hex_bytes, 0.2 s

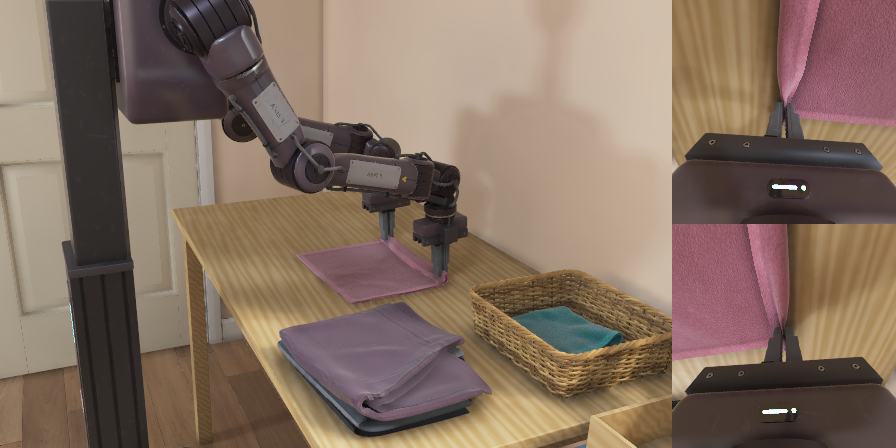R 234 594 1421, 6 100 3, 91 -7 41, 5. L 133 595 1647, 6 100 3, -91 7 -41, 4. Base. Camera 623, 0 33 95, 100 -1 0

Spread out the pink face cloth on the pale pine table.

80289F80E883800800F8A80375F80F762802803FFF800800800
